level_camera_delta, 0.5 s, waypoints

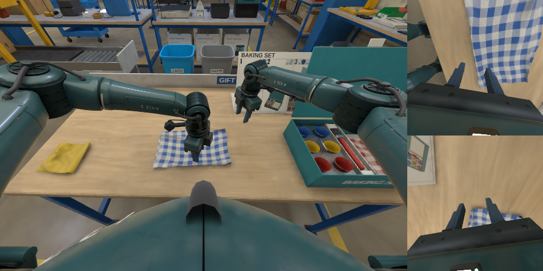R 170 447 508, -2 100 7, 41 7 -91, 48. L -18 450 312, -1 100 3, 32 -3 95, 46. Base. Head 0 49. Camera 551, 0 75 66, 100 0 0

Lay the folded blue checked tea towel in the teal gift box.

R489504500499451497500 L535505492502548501503 E501500
